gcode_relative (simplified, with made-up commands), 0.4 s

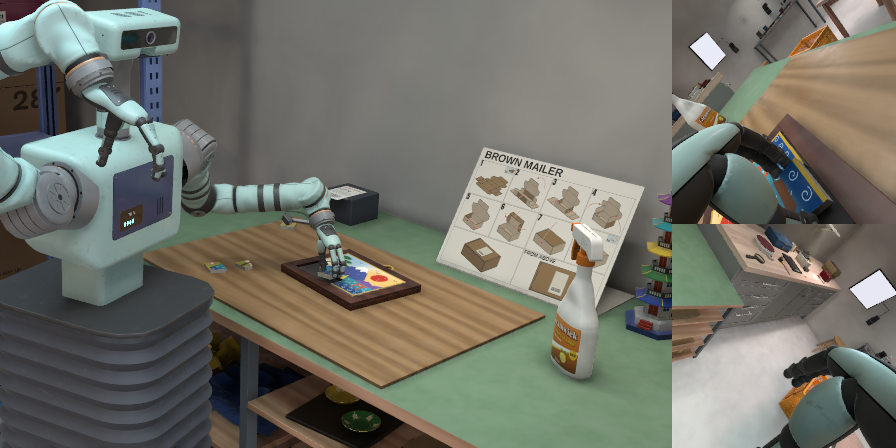R 363 -392 536, 0 0 -100, 100 0 0, 81, tips 13 -10 103, 18 89 104, 3 90 105. L 248 511 50, 13 -9 -99, -83 54 -15, 43, tips 12 -10 105, 17 -66 105, 3 -66 105. Base. Camera 1137 -1366 874, -40 86 -32, 90 44 5

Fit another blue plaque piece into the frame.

T2 G91 G1 X-0.2 Y0.2 Z-7.7 A0.0 B0.0 C0.0 S28.1
